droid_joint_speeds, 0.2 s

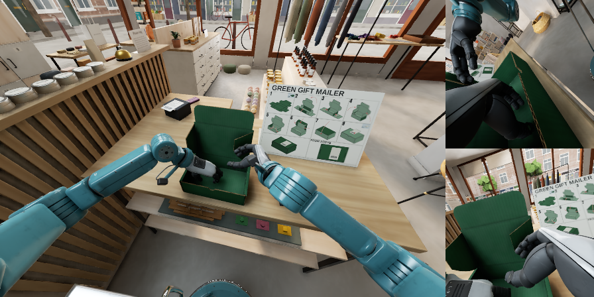R joints 42 24 -54 127 4 -73 109, 490 16 961, 29 77 -57, 94 -35 0, 41, tips 15 18 125, 21 74 126, 4 75 126. L joints 47 39 -48 107 68 -66 -42, 474 114 838, 21 0 -98, -8 100 -2, 41, tips 15 -19 124, 21 -74 125, 4 -75 125. Torso joints 270. Base. Head 8 45. Camera 161 11 1328, 70 10 -70, 14 -99 0

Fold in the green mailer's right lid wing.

[0.05, -0.26, 0.00, -0.23, -0.25, -0.20, 0.09, 0.56, 0.000, 0.000, 0.000, 0.000, 0.000, 0.000, 0.000, 0.000, 0.000, 0.00, 0.00, 0.00, 0.00, 0.00, 0.00, 0.00, 0.55, -0.005, -0.003, 0.000, -0.001, -0.007, 0.002, 0.000, 0.000, 0.000, 0.000, 0.000, 0.000, 0.00, 0.00, 0.00]
